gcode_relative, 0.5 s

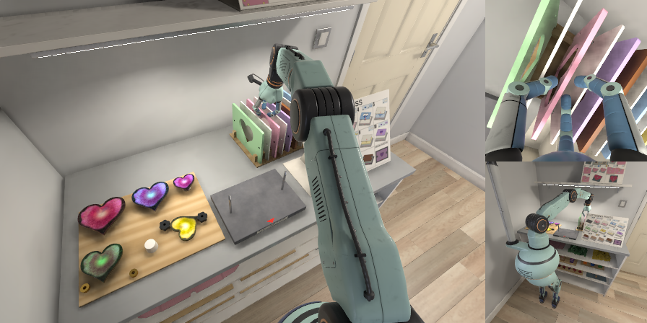R 704 -261 1039, 31 2 -95, 6 -100 0, 30, tips 0 -23 147, 20 12 147, -20 11 147. Base. Head -27 46. Camera 41 174 1562, 62 -31 -72, -45 -89 0

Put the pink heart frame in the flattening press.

G91 G1 X1.8 Y0.6 Z-11.4 A0.0 B0.1 C-0.5 S28.4
M100 (thumb) 0.0 2.9 0.0
M100 (index) -2.1 -1.5 0.0
M100 (middle) 2.5 -1.6 0.0
